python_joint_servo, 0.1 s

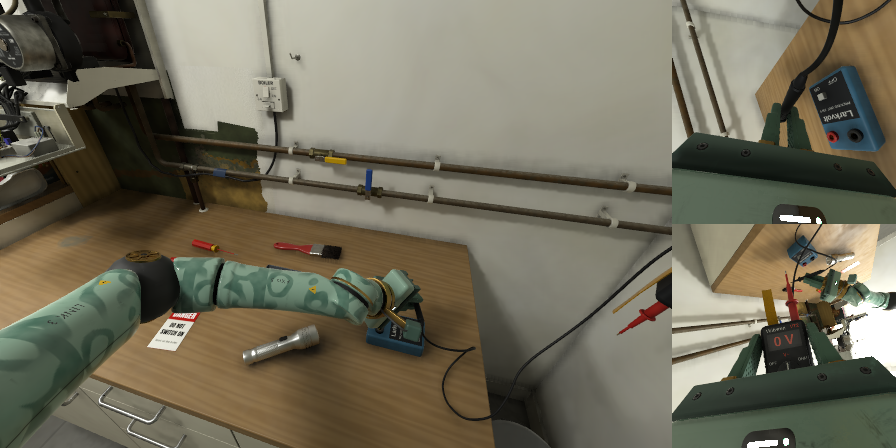R joints 56 74 -41 90 -69 74 -75, 527 -350 311, 41 79 -47, -85 51 11, 62. L joints 75 25 -94 93 36 -42 -32, 583 -19 123, 62 -53 -58, -32 50 -80, 11. Torso joints 341. Base. Head 16 34. Camera 150 24 596, 79 23 -57, 28 -96 0
right.servo_j([0.969, 1.287, -0.707, 1.565, -1.210, 1.286, -1.305])
right.gripper.move(0.062)
left.servo_j([1.312, 0.438, -1.637, 1.629, 0.630, -0.740, -0.563])
left.gripper.move(0.011)
torso.move(0.341)
base.move(0.000, 0.000, 0.000)
head.move(0.282, 0.600)

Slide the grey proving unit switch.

right.servo_j([0.965, 1.213, -0.733, 1.639, -1.270, 1.162, -1.175])
right.gripper.move(0.052)
left.servo_j([1.389, 0.458, -1.658, 1.650, 0.857, -0.774, -0.555])
left.gripper.move(0.000)
